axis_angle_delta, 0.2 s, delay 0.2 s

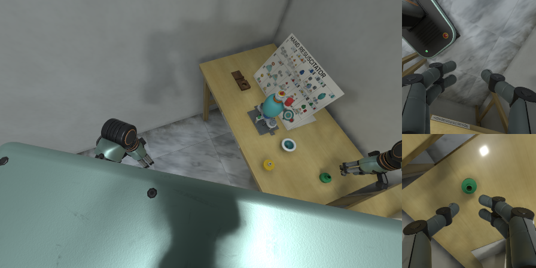R 384 -556 890, 0 0 -100, -7 100 0, 28, tips 0 -23 146, 12 22 147, -12 22 147. L 270 278 919, 0 0 -100, 62 79 0, 36, tips 0 27 145, 12 -27 147, -12 -26 146. Base. Camera 110 9 1605, 41 8 -91, 20 -98 0

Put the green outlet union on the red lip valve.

right position: 0.1 0.0 0.0; gripper: 2.8; thumb: 0.0 0.0 0.0; index: 0.0 0.0 0.0; middle: 0.0 0.0 0.0
left position: 0.0 0.0 0.0; rotation: 0.08 1.00 0.00 0.1; thumb: 0.0 0.0 0.0; index: 0.0 0.0 0.0; middle: 0.0 0.0 0.0
base: -0.4 -2.7 3.8
